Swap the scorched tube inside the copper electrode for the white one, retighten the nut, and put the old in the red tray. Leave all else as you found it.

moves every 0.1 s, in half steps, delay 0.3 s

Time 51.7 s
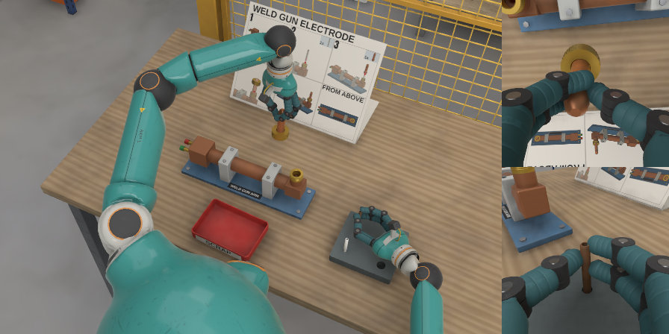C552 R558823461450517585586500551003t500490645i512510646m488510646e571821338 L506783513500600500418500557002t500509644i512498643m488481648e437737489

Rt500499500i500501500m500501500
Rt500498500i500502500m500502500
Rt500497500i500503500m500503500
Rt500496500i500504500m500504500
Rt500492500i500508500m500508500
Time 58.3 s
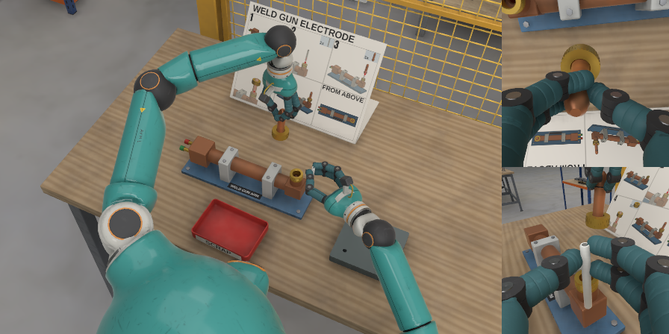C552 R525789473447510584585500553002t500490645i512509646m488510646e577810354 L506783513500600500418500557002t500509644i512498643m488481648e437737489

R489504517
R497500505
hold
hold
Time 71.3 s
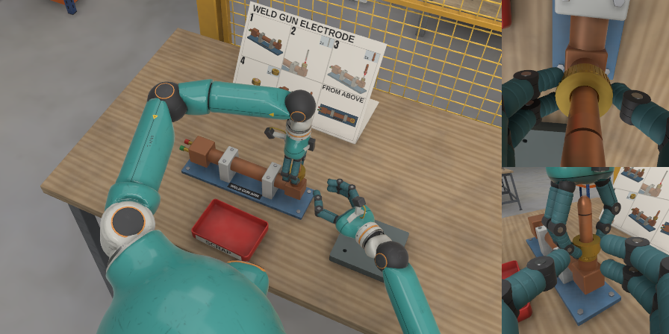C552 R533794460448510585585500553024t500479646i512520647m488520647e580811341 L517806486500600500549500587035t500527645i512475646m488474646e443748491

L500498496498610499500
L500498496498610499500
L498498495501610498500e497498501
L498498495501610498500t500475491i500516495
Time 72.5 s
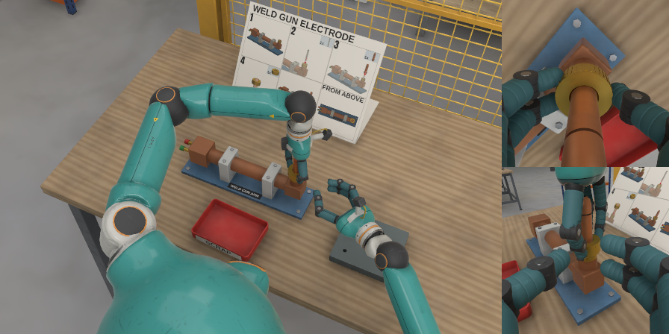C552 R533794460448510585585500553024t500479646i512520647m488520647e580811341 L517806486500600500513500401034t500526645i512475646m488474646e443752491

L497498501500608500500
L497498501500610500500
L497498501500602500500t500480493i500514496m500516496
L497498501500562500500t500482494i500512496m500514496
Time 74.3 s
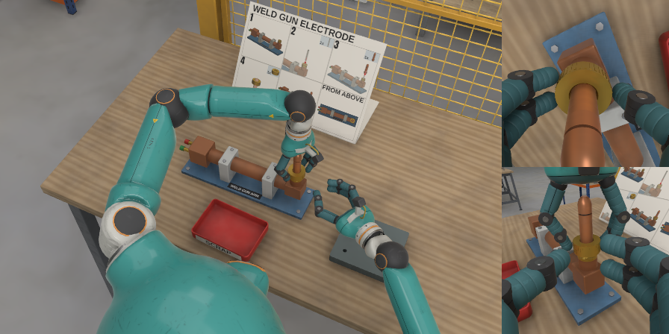C552 R533794460448510585585500553024t500479646i512520647m488520647e580811341 L517806485500600500425500434044t500531646i512470646m488470647e443754491

L500498500500392500500
L500500500500390500500
L500500500500390500500
L500500500500392500500
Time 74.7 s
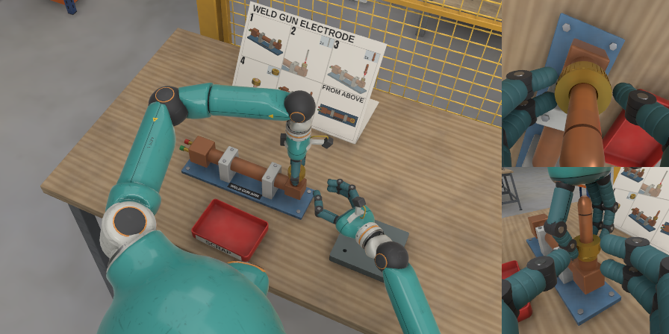C552 R533794460448510585585500553024t500479646i512520647m488520647e581811341 L517806485500600500497500400045t500531646i512470646m488469647e443752491

L502500501499392502500e501490498
L502500501499392502500
L500500500500392500500
L498502499500390500500
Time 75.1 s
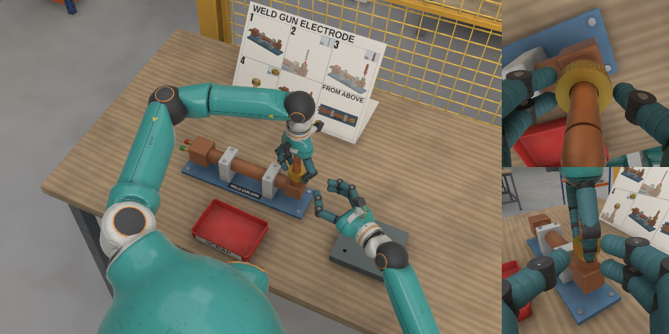C552 R533794460448510585585500553024t500479646i512520647m488520647e580811341 L517806485500600500572500430045t500532646i512470646m488469647e443752491

L499500502500390500500
L502498501499392502500
L500498500499392502500
L500500500500392500500e499488497
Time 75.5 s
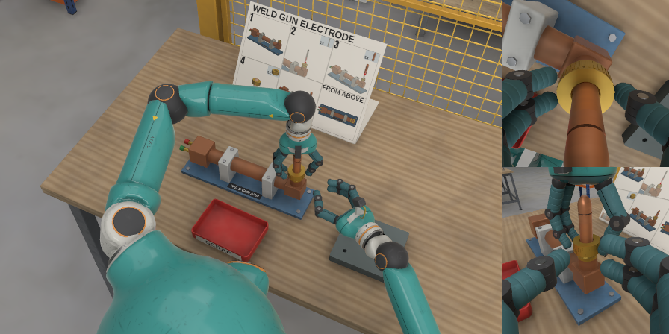C552 R533794460448510585585500553024t500479646i512520647m488520647e580811341 L517806485500600500600500507045t500532646i512470646m488469647e443750491

L499500502502390501500
L499500502499390502500
L500504500499392502500
L500500500500392500500
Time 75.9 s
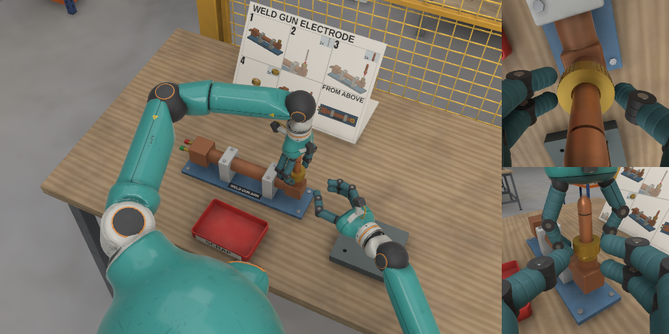C552 R533794460448510585585500553024t500479646i512520647m488520647e580811341 L517806486500600500563500578045t500532646i512470646m488469647e443749491

L498498499500392500500
L498500499499390502500
L500500500499390502500
L500500500500400500500e501486498
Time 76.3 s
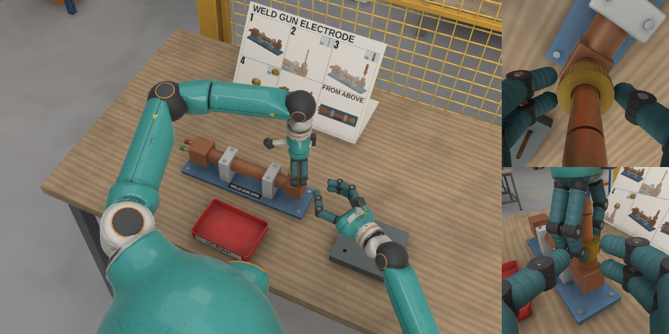C552 R533794460448510585585500553024t500479646i512520647m488520647e580810341 L517806486500600500484500599045t500532646i512470646m488469647e443747490

L500500500502438501500
L501498498500478500500
hold
L500500500
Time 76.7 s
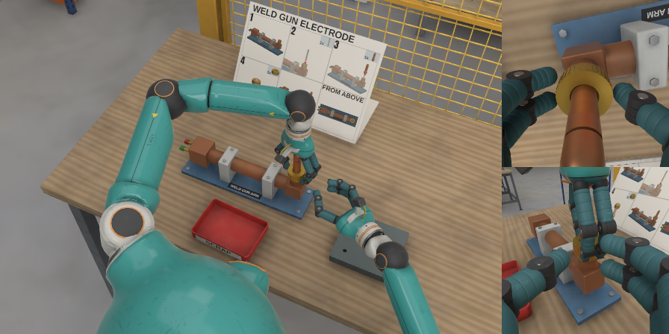C552 R533794460448510585585500553024t500479646i512520647m488520647e580810341 L517806486500600500421500561045t500532646i512470646m488469647e442746490

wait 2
Lt500495500i500505500m500505500
L500500500500502500500
L500500500500504500500t500495500m500505500
L500500500500512500500t500501500i500504500m500505500
L500500500500544500500t500489497i500507499m500508498
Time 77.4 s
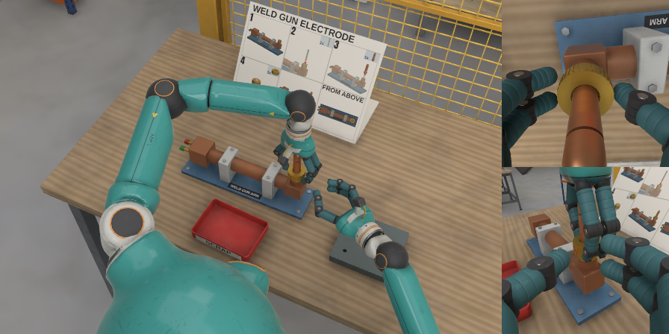C552 R533794460448510585585500553024t500479646i512520647m488520647e580811341 L517806486500600500418500558042t500530646i512471646m488471647e443745490

L500500500500580500500t500478492i500515496m500516495
L500500500500598500500t500469487i500520493m500521492
L500500500501606498500t500472489m500520493
L503500499501608498500m500521493
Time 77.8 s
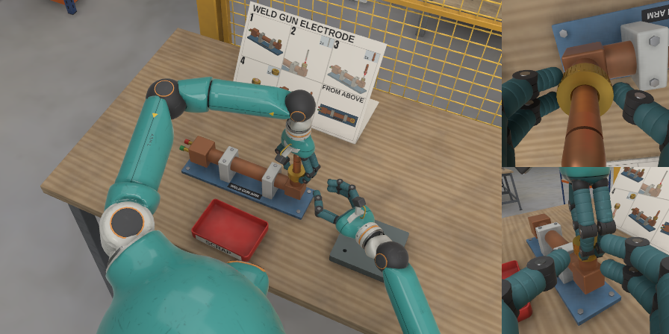C552 R533794460448510585585500553024t500479646i512520647m488520647e580811341 L517806486500600500435500576037t500528646i512475646m488474647e443746490

L503498499500608500500i500518494m500520494
L501498498500610500500t500474490
L501498498501610498500i500517494
L502498496501610498500m500519494e500500500
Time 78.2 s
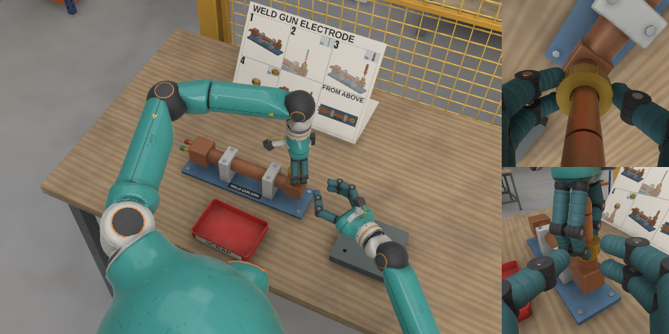C552 R533794460448510585585500553024t500479646i512520647m488520647e580811341 L517806486500600500499500600034t500527645i512476646m488475646e443748491

L502498496500610500500i500517495
L502498496500608500500
L500498496501608498500
L500498496499610497500
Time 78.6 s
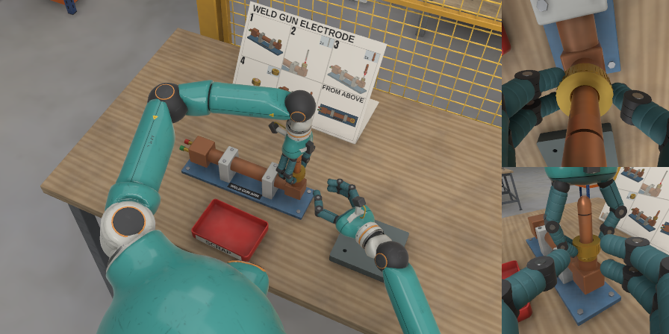C552 R533794460448510585585500553024t500479646i512520647m488520647e580811341 L517806486500600500573500568034t500527645i512476646m488475646e443749491

L500498496498610499500
L498498495500610500500
L498498495501610498500e497498501
L498498495499610497500
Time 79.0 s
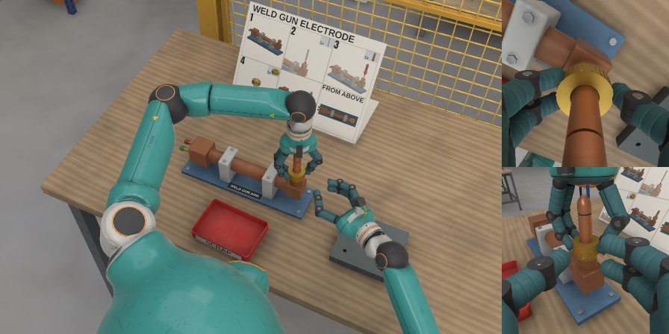C552 R533794460448510585585500553024t500479646i512520647m488520647e580811341 L517806486500600500600500492034t500527645i512476646m488475646e443751491

L497498496498610499500
L497498496500608500500t500475491
L497498496500608500500
L496498498498610499500
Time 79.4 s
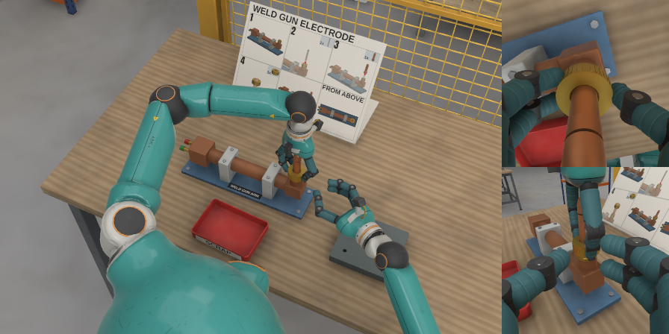C552 R533794460448510585585500553024t500479646i512520647m488520647e580811341 L517807486500600500552500415034t500527645i512476646m488475646e443752491

L496498498498610499500
L496498500498608499500t500477491i500517494m500519494
R500500500 L496498500500608500500t500477492i500516495e498498499
L497498501500610500500m500518495
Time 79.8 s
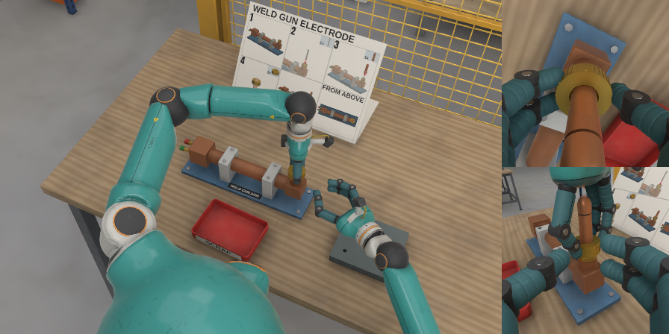C552 R533794460448510585585500553024t500479646i512520647m488520647e580811341 L517807485500600500472500404034t500527645i512476646m488474646e443753491

L497498501500602500500
L497498501500562500500
L499498502499522502500
hold
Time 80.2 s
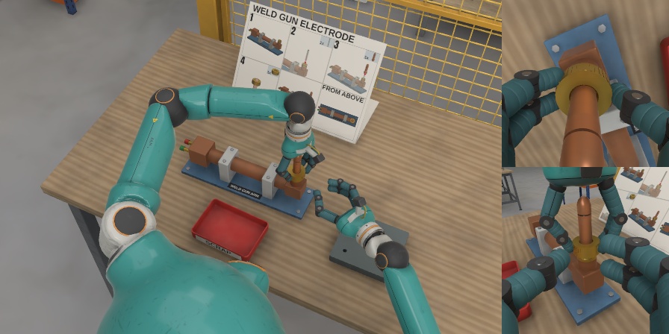C552 R533794460448510585585500553024t500479646i512520647m488520647e580810341 L517807485500600500415501447035t500527645i512475646m488474646e442754491

Lt500479492
Lt500484495i500512497m500514496
L499498502500498500500t500494499i500504499m500505499
Lt500501500i500499500m500499500
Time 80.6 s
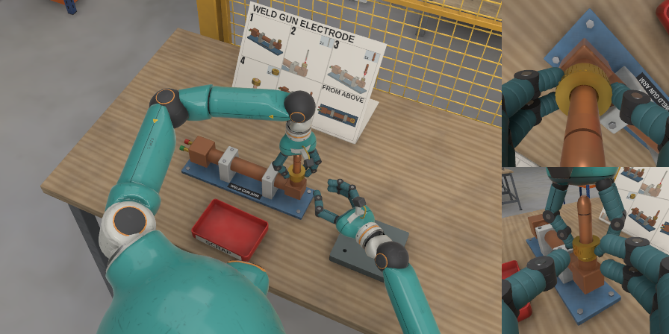C552 R533794460448510585585500553024t500479646i512520647m488520647e580810341 L517807485500600500404500473035t500527645i512475646m488474647e443754491

L500500500500496500500t500502500i500498500m500498500
L500500500500488500500t500503500i500497500m500497500
L498500499500456500500t500503500i500497500m500497500
L498500499499420502500i500497500m500497500
L500500500499400502500
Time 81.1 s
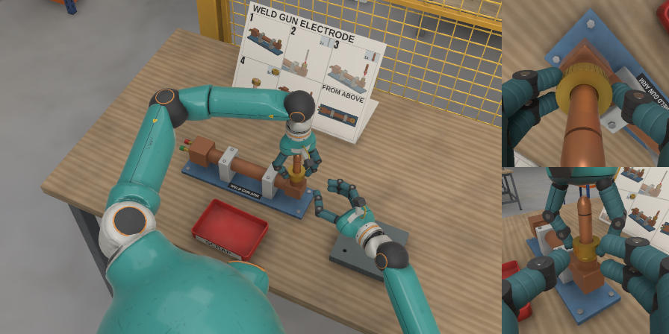C552 R533794460448510585585500553024t500479646i512520647m488520647e580810341 L517806485500600500405500470039t500529646i512473647m488472647e443754491

L501500498500394500500
L501500498500392500500i500499500e500490500
L500500500500392500500
L502500501500392500500
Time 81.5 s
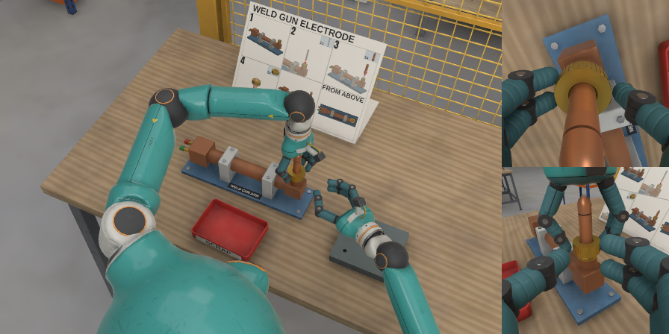C552 R533794460448510585585500553024t500479646i512520647m488520647e580810341 L517806485500600500432500427044t500531646i512470647m488469647e443754491

L502500501499392502500
L500500500499390502500
L500500500500390500500
L500500500500392500500
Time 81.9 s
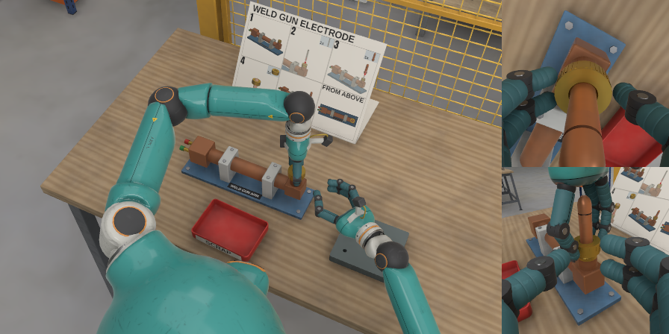C552 R533794460448510585585500553024t500479646i512520647m488520647e580811341 L517806485501600500508500400045t500532646i512470647m488469647e442752491

L500500500500392500500e501488498
L500500500499390502500
L500498500499392502500
L500500500499392502500
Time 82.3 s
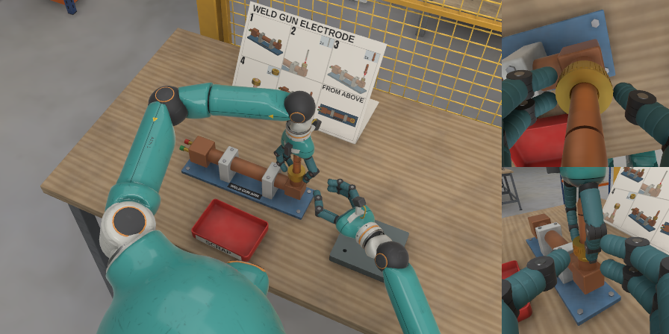C552 R533794460448510585585500553024t500479646i512520647m488520647e580810341 L517807485500600500585500447045t500532646i512470647m488469647e443751491

L502500501502390501500
L499500502502390501500
L500500500500392500500
L500500500500392500500
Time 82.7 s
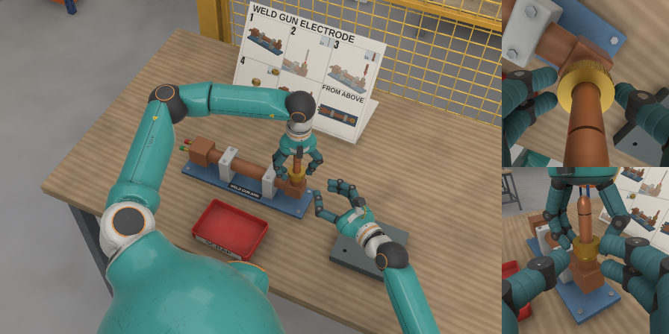C552 R533794460448510585585500553024t500479646i512520647m488520647e580810341 L517806485500600500599500517045t500532646i512470647m488469647e443750491

L500500500499392502500e501488498
L499500502499390502500
L499498502500390500500
L498500499500392500500
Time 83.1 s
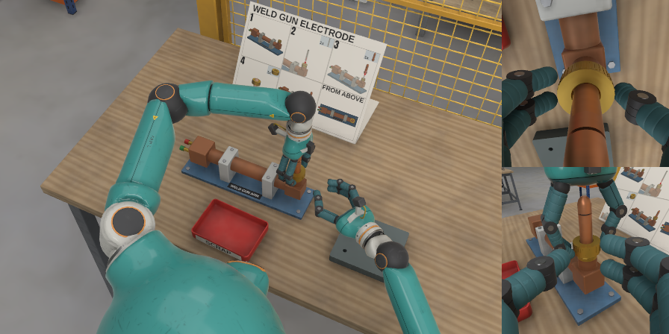C552 R533794460448510585585500553024t500479646i512520647m488520647e580810341 L517807486500600500554500584045t500532646i512470647m488469647e443749491

L498500499500392500500
L500500500499392502500
L500500500499398502500
L501500498500436500500
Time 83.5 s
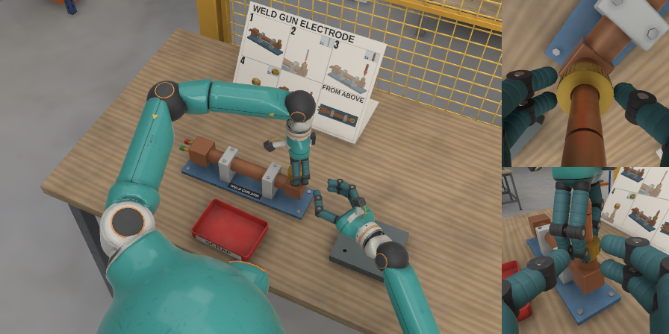C552 R533794460448510585585500553024t500479646i512520647m488520647e580810341 L517807486500600500474500596045t500532646i512470647m488469647e442747490

hold
L500500500500498500500
hold
Lt500495500i500504500m500505500
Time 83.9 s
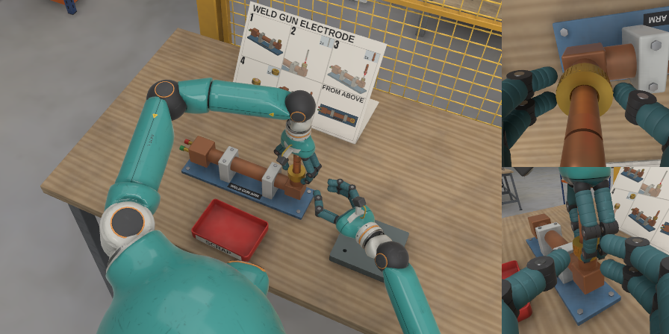C552 R533794460448510585585500553024t500479646i512520647m488520647e580810341 L517807486500600500418500558045t500532646i512470647m488469647e442746490

Li500505500
L500500500500502500500t500495500i500505500m500505500
L500500500500504500500t500500499i500505500m500505500
L500500500500512500500t500489497i500507498m500508498
L500500500500544500500t500478492i500515495m500516495
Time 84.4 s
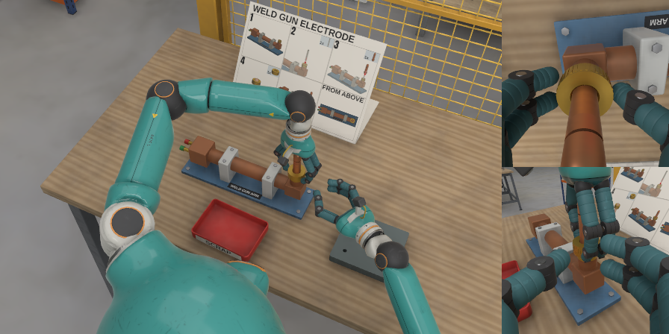C552 R533794460448510585585500553024t500479646i512520647m488520647e580810341 L517806486500600500418500557040t500529646i512472647m488472647e442746490

L500500500500580500500t500470488i500520493m500521492
L500500500500600500500t500472489m500520493e502500501
L500498500501608498500m500520493
L501498498501610498500t500474490
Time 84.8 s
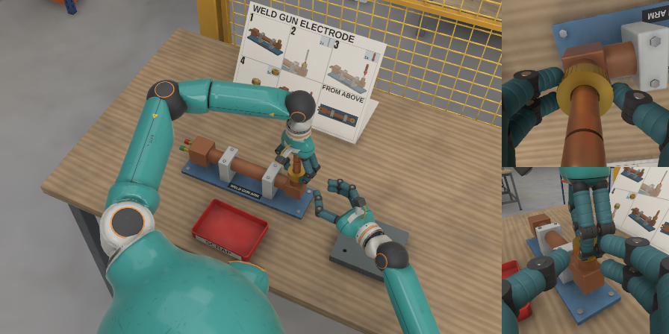C552 R533794460448510585585500553024t500479646i512520647m488520647e580810341 L517807486500600500428500570036t500528645i512475646m488474647e442747490

L501498498500608500500i500518494
L501498498500608500500
L502498496500610500500m500519494
L502498496500610500500t500475491
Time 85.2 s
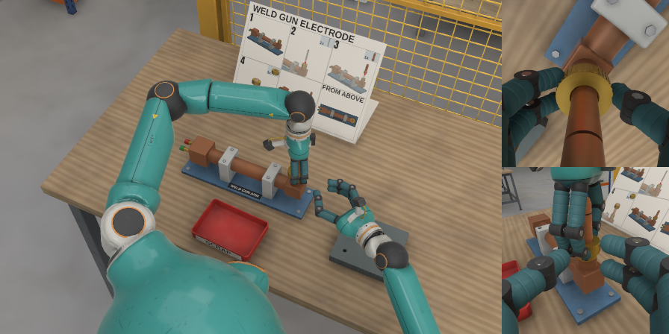C552 R533794460448510585585500553024t500479646i512520647m488520647e581811341 L517807486500600500499500600034t500527645i512475646m488475646e442748491

L502498496498610499500e498500499
L500498496499610497500
L500498496501608498500
L500498496500608500500
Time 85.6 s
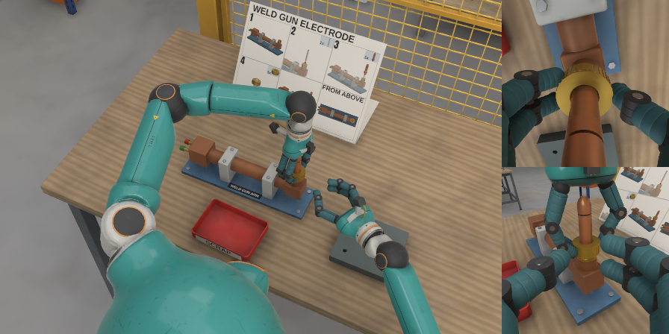C552 R533794460448510585585500553024t500479646i512520647m488520647e580811341 L517807486499600500580500560035t500527645i512475646m488475646e443750491

L500498496500610500500
L498498495498610499500
L498498495498610499500
L497498496500610500500
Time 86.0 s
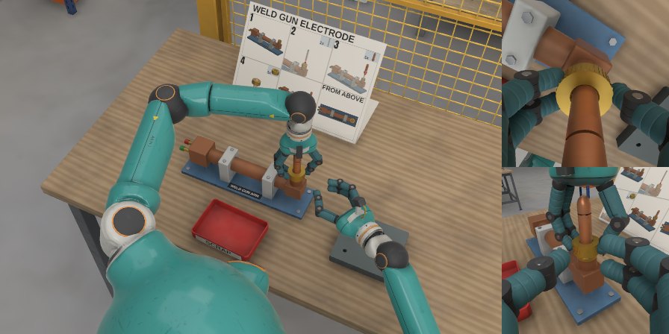C552 R533794460448510585585500553024t500479646i512520647m488520647e580811341 L517807486500600501600500492035t500527645i512475646m488475646e443750491

L497498496500610500500e497500501
L497498496500608500500
L496498498498608499500
L496498498498610499500
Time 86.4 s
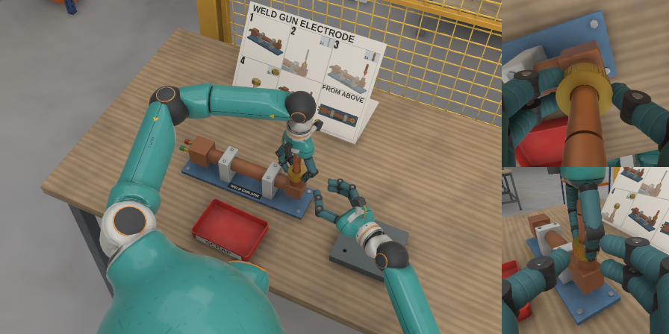C552 R533794460448510585585500553024t500479646i512520647m488520647e580811341 L517807486500600500561500420035t500527645i512475646m488475646e443752491

L496498498500610500500t500476491i500517495m500518494
L496498498500608500500
L497498501500608500500e498498499
L497498501500610500500
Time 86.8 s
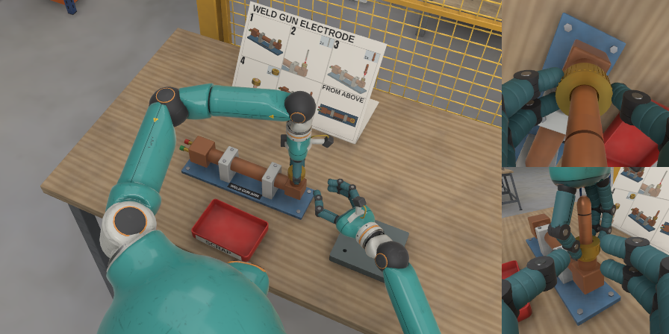C552 R533794460448510585585500553024t500479646i512520647m488520647e580811341 L517807485500600500482500402034t500527645i512475646m488475646e443753491

L497498501500602500500
L497498501500562500500
L499498502500522500500
hold
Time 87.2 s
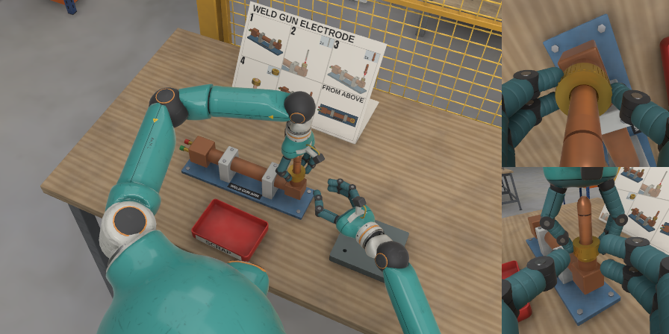C552 R533794460448510585585500553024t500479646i512520647m488520647e580810341 L517807485500600500410500456035t500526645i512475646m488474646e443754491

hold
Lt500483494i500513496m500514496
L500498500500498500500t500494499i500505499m500505499
L500498500500496500500t500501500i500499500m500499500
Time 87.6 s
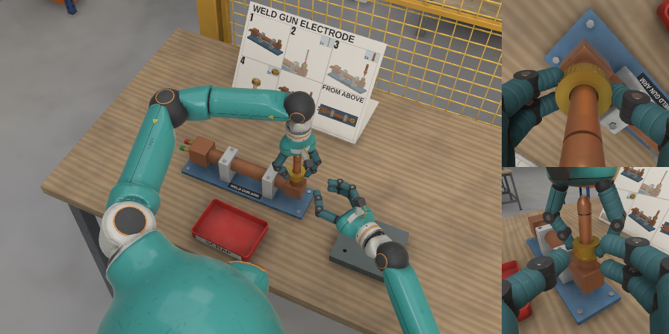C552 R533794460448510585585500553024t500479646i512520647m488520647e580810341 L517807485500600500404500473035t500526645i512475646m488474646e443754491

L500498500500488500500t500502500i500498500m500498500
L500500500500454500500t500503500i500497500m500497500
L500500500499420502500t500503500i500497500m500497500
L498500499499400502500
L501500498500394500500i500498500
